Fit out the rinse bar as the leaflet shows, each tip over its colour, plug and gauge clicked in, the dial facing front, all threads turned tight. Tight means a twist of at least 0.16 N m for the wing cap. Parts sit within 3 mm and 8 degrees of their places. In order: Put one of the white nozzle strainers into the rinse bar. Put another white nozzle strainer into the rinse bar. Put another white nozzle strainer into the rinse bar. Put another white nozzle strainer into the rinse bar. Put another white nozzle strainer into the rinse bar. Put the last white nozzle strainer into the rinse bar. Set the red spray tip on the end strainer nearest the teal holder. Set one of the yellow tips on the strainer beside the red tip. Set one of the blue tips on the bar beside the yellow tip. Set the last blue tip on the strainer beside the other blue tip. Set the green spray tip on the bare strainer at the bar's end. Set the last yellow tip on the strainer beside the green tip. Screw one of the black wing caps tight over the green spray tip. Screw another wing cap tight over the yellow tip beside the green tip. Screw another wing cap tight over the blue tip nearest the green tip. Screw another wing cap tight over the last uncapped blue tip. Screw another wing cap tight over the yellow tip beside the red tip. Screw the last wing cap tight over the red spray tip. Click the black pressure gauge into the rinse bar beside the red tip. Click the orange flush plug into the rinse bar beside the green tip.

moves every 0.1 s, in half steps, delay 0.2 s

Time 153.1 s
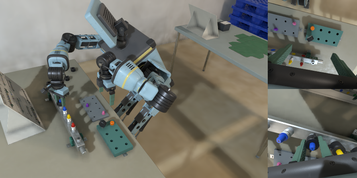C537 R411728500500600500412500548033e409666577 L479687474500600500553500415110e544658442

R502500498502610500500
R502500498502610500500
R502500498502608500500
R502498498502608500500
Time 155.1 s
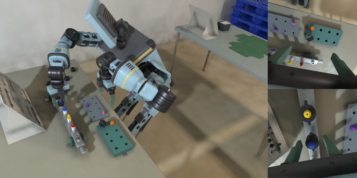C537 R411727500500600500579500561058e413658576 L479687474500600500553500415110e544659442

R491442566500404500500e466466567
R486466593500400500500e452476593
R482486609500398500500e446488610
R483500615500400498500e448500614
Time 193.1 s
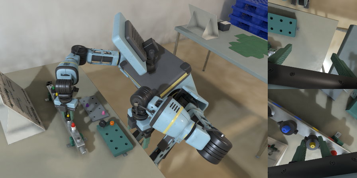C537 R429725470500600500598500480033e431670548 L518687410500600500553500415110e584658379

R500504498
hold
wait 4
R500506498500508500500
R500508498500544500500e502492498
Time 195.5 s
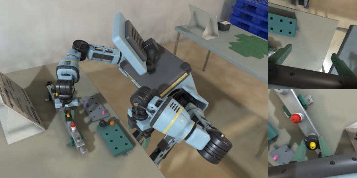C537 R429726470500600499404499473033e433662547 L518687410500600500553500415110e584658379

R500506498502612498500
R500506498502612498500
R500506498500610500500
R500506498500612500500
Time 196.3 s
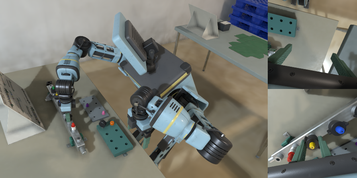C537 R428726470500600500481500598033e435655546 L518687411500600500553500415110e584658379

R502506498502612500500
R502506498502612500500
R502506498502604500500
R502506498502572498500
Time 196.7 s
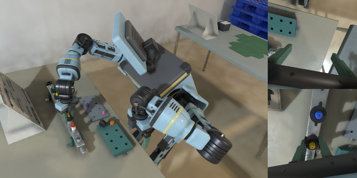C537 R428727470500600500566501575033e438650544 L518687411500600500553500415110e584658379

R501506496500532498525
R501506496500486498500
R501506496500450500500e487524506
R501506496500422500500
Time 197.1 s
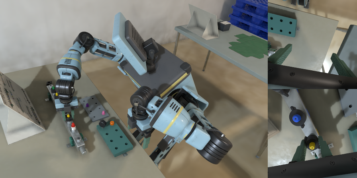C537 R428727470500600500595500532033e440647543 L518687411500600500553500415110e584658379

R499506496500404498500
R500504498500398498500
R500500500498398500500
R500500502498396500500
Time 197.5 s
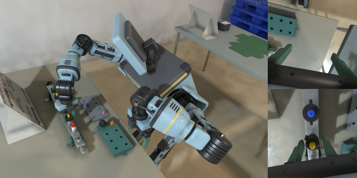C537 R429727470500600500566500575054e437652544 L518687410500600500553500415110e584658379

R500500500498398500500
R500500500500398500500
R500500500500398500500e496510501
R500500500498398500500
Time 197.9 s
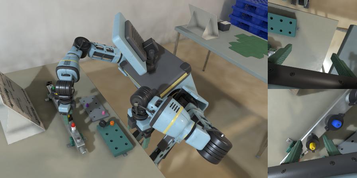C537 R429727470500600500497500600058e434657546 L518687410500600500553500415110e584658379

R500500500498398500500
R500502500500398500500
R500500500500398500500
R500500500500398500500e497512504
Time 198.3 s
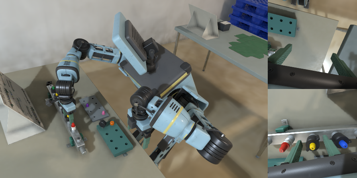C537 R429727470500600500429500570058e433660547 L518687410500600500553500415110e584658379

R500500500498398500500
R500500500498398498500
R500500500500398498500e498508500
R500500500500398500500
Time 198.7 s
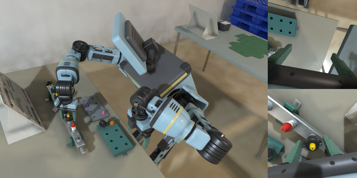C537 R429727470500600500400500502058e432663547 L518687410500600500553500415110e584658379

R500500500500404502469
R500502500500438500500
R500500500500476500500
R500500500500494500500
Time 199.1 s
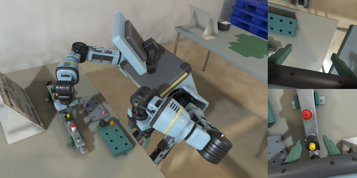C537 R429727470500600500425500434057e432666547 L518687410500600500553500415110e584658379

hold
hold
hold
hold
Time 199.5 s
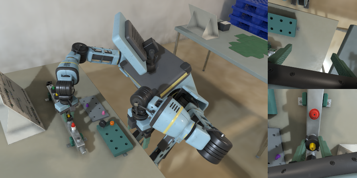C537 R429727470500600501434500425033e432666547 L518687410500600500553500415110e584658379

R498500498500546500500
R498500498500592500500
R500500498500610500500e504484499
R500500500500612500500
R500500500502612500500
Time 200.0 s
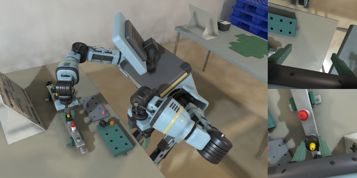C537 R429727470500600500409500459033e432666547 L518687410500600500553500415110e584658379

R500500500502608500500
R500500500502608500500e507478495
R500500500502610500500
R500500500502610500500
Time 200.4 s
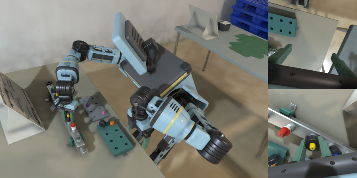C537 R429727470500600500408500539033e432663547 L518687410500600500553500415110e584658379

R502500498502610500500
R502500498502608500500
R502500498502608500500
R502500498502610500500e509480493
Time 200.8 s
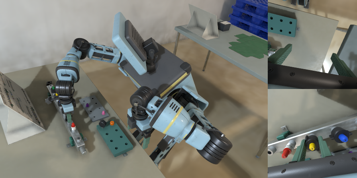C537 R428728470500600500455500590033e434659546 L518687410500600500553500415110e584658379

R502500498502610500500
R502500498502608500500
R502500498502608500500e513476488
R501500496502608500500
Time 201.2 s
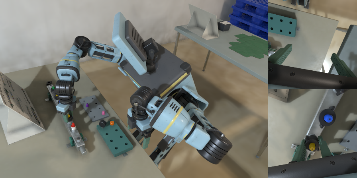C537 R428728470500600499544501590033e435655546 L518687410500600500553500415110e584658379

R501500496502602500500
R501500496502572500500
R501498496500530500525
R501498496500484498500
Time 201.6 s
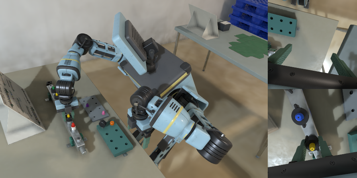C537 R428728470499600500591501542033e438650544 L518687411500600500553500415110e584658379

R500500498500448498500
R498502500500420500500
R500502502500404500500
R500500502500398500500
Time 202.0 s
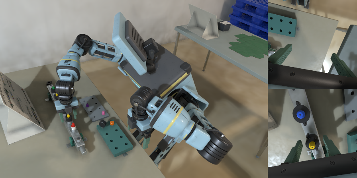C537 R429728470500600500585500552058e437651544 L518687410500600500553500415110e584658379

R500500500498396500500e493514505
R500500500498394500500
R500500500498394500500
R500500500500396500500
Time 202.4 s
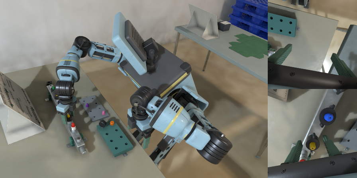C537 R429728470500600500525500597058e435655545 L518687410500600500553500415110e584658379

R500500500500394500500
R500500500498394500500e496510501
R500502500498396500500
R500500500498396500500
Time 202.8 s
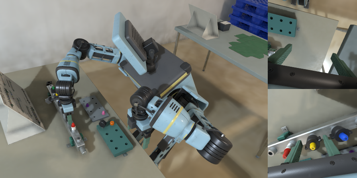C537 R429728470500600500449500586058e434659546 L518687410500600500553500415110e584658379

R500500500500394500500
R500500500500396500500
R500500500500396500500
R500500502500396500500e497512504
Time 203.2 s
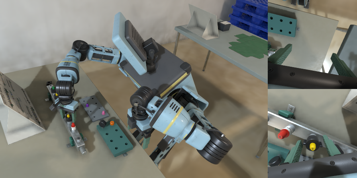C537 R429728470500600500406500535058e433662547 L518687410500600500553500415110e584658379

R500500500498394500500
R500500500498394500500e498506500
R500500500500394498500
R500500500500396500500
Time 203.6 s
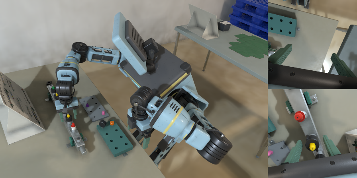C537 R429728470500600500413500450058e432665547 L518687410500600500553500415110e584658379

R500502500500402500469
R500500500500436500500
R500500500500474500500
hold
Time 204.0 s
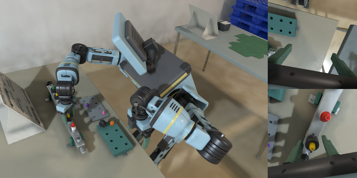C537 R429728470500600500468500405045e431668547 L518687410500600500553500415110e584658379

hold
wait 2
R498500498500542500500
R500500498500584500500e504484499
R500500498500602500500
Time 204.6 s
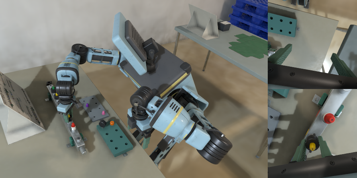C537 R429728470500600500473500404033e431668547 L518687410500600500553500415110e584658379

R500500498500604500500
R500500498500602500500
R500500498502602500500
R500500498502602500500
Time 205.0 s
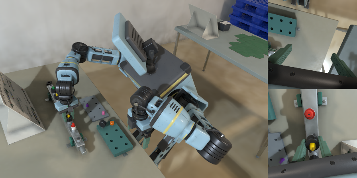C537 R429728470500600500419500442033e432666547 L518687410500600500553500415110e584658379

R500500498502602500500e505482495
R500500498502602500500
R500500498502602500500
R500500498500604500500
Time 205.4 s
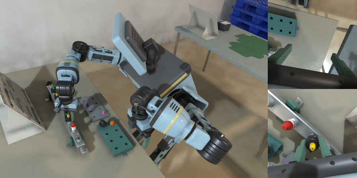C537 R429728470500600500400500505033e432663547 L518687410500600500553500415110e584658379

R500500498500604500500
R502500498500602500500e507480493
R502500498500602500500
R502500498502602500500
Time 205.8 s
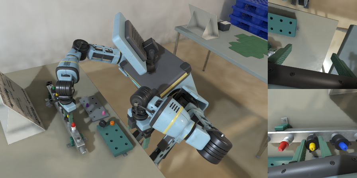C537 R429728470500600500438500579033e433661547 L518687410500600500553500415110e584658379

R502500498502602500500
R502500498502602500500
R502500498502602500500e509480495
R502500498502602500500
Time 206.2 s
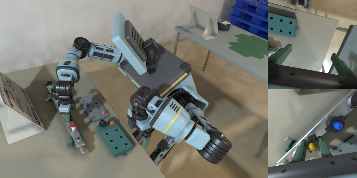C537 R428728470500600500510500600033e435657546 L518687410500600500553500415110e584658379

R501500496502596500500
R501500496500560500500
R498500498500522500500
R498500500
